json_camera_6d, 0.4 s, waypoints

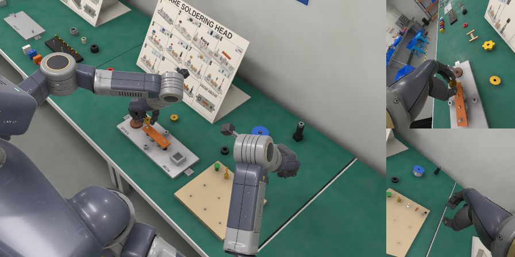R 198 119 1109, 0 67 74, 74 -50 45, 30, tips 15 24 124, 24 69 125, 6 69 125, -10 40 66, -22 39 59. L -145 -29 1394, 0 66 75, 84 40 -36, 18, tips 15 -30 124, 25 -63 125, 6 -62 125, -10 -43 56, -22 -42 51. Base. Camera 1097, 0 -67 -74
{"right": {"position": [0.198, 0.119, 1.109], "rotation": [-0.671, -0.551, 0.496, 0.741, -0.500, 0.448], "gripper": 0.030, "thumb": [0.015, 0.024, 0.124], "index": [0.024, 0.069, 0.125], "middle": [0.006, 0.069, 0.125], "ring": [-0.010, 0.040, 0.066], "little": [-0.022, 0.039, 0.059]}, "left": {"position": [-0.145, -0.029, 1.394], "rotation": [0.540, -0.633, 0.555, 0.842, 0.402, -0.360], "gripper": 0.018, "thumb": [0.015, -0.030, 0.124], "index": [0.025, -0.063, 0.125], "middle": [0.006, -0.062, 0.125], "ring": [-0.010, -0.043, 0.056], "little": [-0.022, -0.042, 0.051]}, "base": [0.000, 0.000, 0.000]}

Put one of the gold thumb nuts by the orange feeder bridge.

{"right": {"position": [0.198, 0.118, 1.109], "rotation": [-0.671, -0.550, 0.496, 0.741, -0.499, 0.449], "gripper": 0.030, "thumb": [0.014, 0.024, 0.124], "index": [0.024, 0.070, 0.125], "middle": [0.006, 0.070, 0.125], "ring": [-0.010, 0.040, 0.066], "little": [-0.022, 0.039, 0.059]}, "left": {"position": [-0.146, -0.024, 1.393], "rotation": [0.481, -0.656, 0.581, 0.877, 0.359, -0.320], "gripper": 0.003, "thumb": [0.017, -0.043, 0.120], "index": [0.023, -0.054, 0.123], "middle": [0.006, -0.057, 0.123], "ring": [-0.011, -0.044, 0.055], "little": [-0.021, -0.041, 0.051]}, "base": [0.000, 0.000, 0.000]}
